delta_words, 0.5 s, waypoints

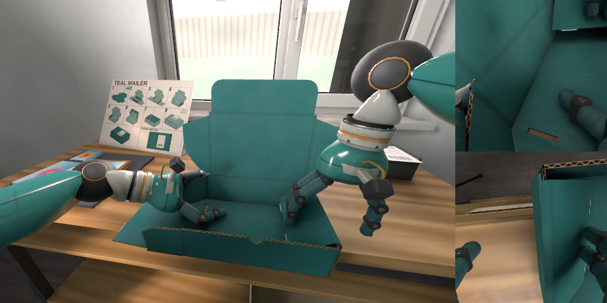R 176 235 229, -7 100 1, -98 -7 19, 109, tips 0 -64 146, 12 63 147, -12 59 148. L -24 260 322, 86 40 31, 20 29 -94, 51, tips 0 38 144, 12 -33 147, -12 -28 147. Base. Head 8 24. Camera 1065, 0 41 91, 100 0 0

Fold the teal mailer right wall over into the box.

R right 2 down 2 away 3 ccw 1 tipright 1 close 13t500514502i500487501m500501499 L left 2 down 10 near 3 tipaway 1 tipleft 2 open 1t500502501i501502500m500502499 B500500500 E499500
